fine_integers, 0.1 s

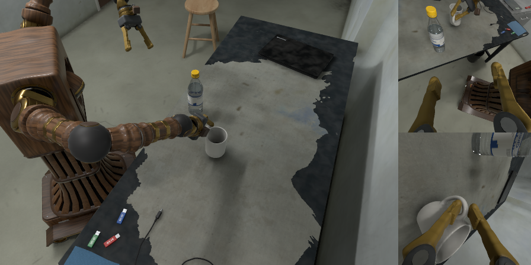R 572 -307 104, 59 39 -70, 62 33 71, 14. L 417 68 249, 10 -73 -67, -81 -45 37, 100. Camera 306 -944 914, 22 59 -77, 94 -34 0
57170,-30740,10371,13140,22704,9804,1426,41709,6797,24881,21427,-10464,5860,10000

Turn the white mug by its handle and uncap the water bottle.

54400,-29856,10427,10912,24503,10382,0,41693,6810,24859,21437,-10468,5877,10000
